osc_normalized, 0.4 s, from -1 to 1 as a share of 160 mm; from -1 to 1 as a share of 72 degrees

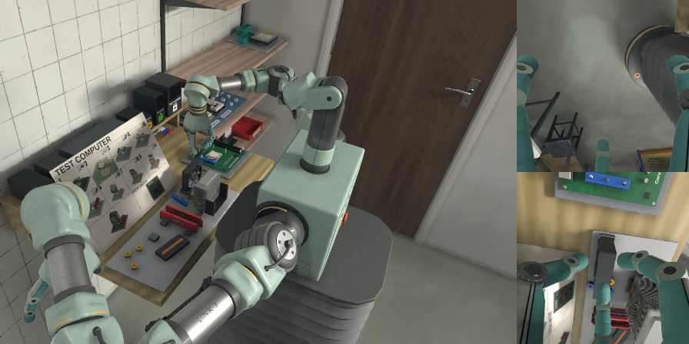R 498 -332 160, 2 -7 -100, -93 37 -4, 38, tips 0 -27 147, 23 13 146, -23 14 146. L 329 428 307, -1 0 -100, 30 -95 0, 142, tips 0 82 147, 71 -41 147, -71 -41 147. Base. Camera -89 765 1011, 24 -76 -60, -92 -38 12

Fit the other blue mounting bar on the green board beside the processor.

[-0.045, 0.359, 0.001, -0.004, 0.048, 0.565, 0.47, 0.000, 0.000, 0.000, 0.000, 0.000, 0.000, 0.000, 0.000, 0.000, 0.000, 0.000, 0.000, 0.000, 0.000, 0.000, -1.00, 0.000, 0.000, 0.000, 0.000, 0.000, 0.000, 0.000, 0.000, 0.000, 0.000, 0.000, 0.000]
